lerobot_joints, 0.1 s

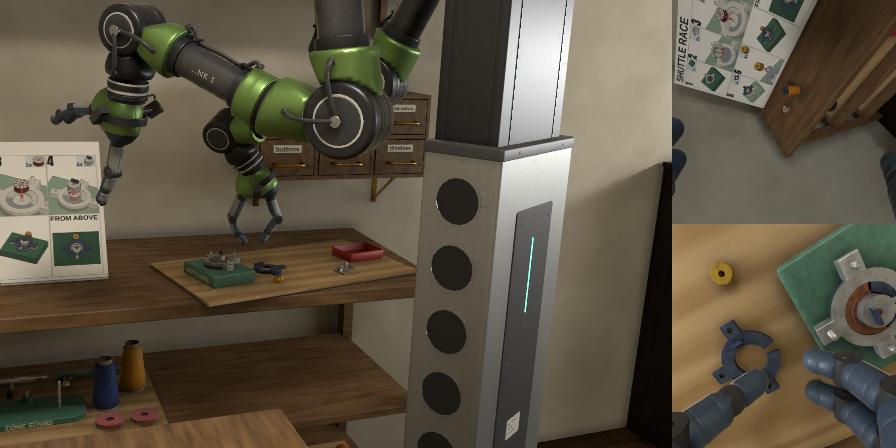R joints -14 19 58 -22 -107 -36, 507 -158 88, 3 1 -100, 66 75 3, 23, tips 0 -19 144, 12 21 146, -12 21 146. L joints 18 -17 130 3 -104 -17, 452 301 309, 77 0 -64, -64 0 -77, 126, tips 0 75 145, 12 -74 147, -12 -74 147. Torso joints 815. Base. Camera -605 1052 512, 58 -78 -23, -80 -60 5
{"right_j1.pos": -13.6, "right_j2.pos": 18.5, "right_j3.pos": 57.6, "right_j4.pos": -22.5, "right_j5.pos": -107.2, "right_j6.pos": -35.6, "right_grip.pos": 18, "right_thumb_x.pos": 0.0, "right_thumb_y.pos": -19.3, "right_thumb_z.pos": 144.3, "right_index_x.pos": 11.5, "right_index_y.pos": 21.0, "right_index_z.pos": 146.1, "right_middle_x.pos": -11.5, "right_middle_y.pos": 21.0, "right_middle_z.pos": 145.9, "left_j1.pos": 18.1, "left_j2.pos": -17.0, "left_j3.pos": 130.3, "left_j4.pos": 3.2, "left_j5.pos": -103.8, "left_j6.pos": -17.1, "left_grip.pos": 100, "left_thumb_x.pos": 0.0, "left_thumb_y.pos": 75.2, "left_thumb_z.pos": 145.4, "left_index_x.pos": 11.5, "left_index_y.pos": -74.0, "left_index_z.pos": 146.6, "left_middle_x.pos": -11.5, "left_middle_y.pos": -74.0, "left_middle_z.pos": 146.6, "t1.pos": 814.9, "forward.pos": 0.0, "left.pos": 0.0, "turn_left.pos": 0.0}

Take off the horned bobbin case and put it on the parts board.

{"right_j1.pos": -11.8, "right_j2.pos": 20.1, "right_j3.pos": 58.5, "right_j4.pos": -0.1, "right_j5.pos": -113.3, "right_j6.pos": -0.4, "right_grip.pos": 16, "right_thumb_x.pos": 0.0, "right_thumb_y.pos": -17.0, "right_thumb_z.pos": 143.7, "right_index_x.pos": 11.5, "right_index_y.pos": 17.7, "right_index_z.pos": 145.2, "right_middle_x.pos": -11.5, "right_middle_y.pos": 18.8, "right_middle_z.pos": 145.4, "left_j1.pos": 18.1, "left_j2.pos": -17.0, "left_j3.pos": 130.4, "left_j4.pos": 3.3, "left_j5.pos": -103.8, "left_j6.pos": -17.1, "left_grip.pos": 100, "left_thumb_x.pos": 0.0, "left_thumb_y.pos": 75.2, "left_thumb_z.pos": 145.4, "left_index_x.pos": 11.5, "left_index_y.pos": -74.1, "left_index_z.pos": 146.5, "left_middle_x.pos": -11.5, "left_middle_y.pos": -74.1, "left_middle_z.pos": 146.5, "t1.pos": 814.8, "forward.pos": -0.1, "left.pos": 0.1, "turn_left.pos": 0.0}
